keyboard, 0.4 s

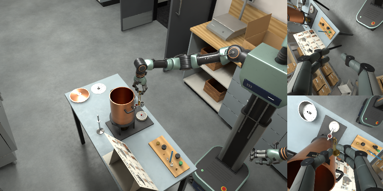R 13 1226 1192, 0 100 -2, 89 -1 -45, 6, tips 0 -12 144, 12 10 146, -12 12 146. L 624 1155 640, -52 82 24, 79 57 -23, 28, tips 0 23 145, 12 -22 147, -12 -22 146. Base. Camera 2363, 2 73 69, 100 -3 0

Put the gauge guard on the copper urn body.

R> a21 f18 w19 q1 x6
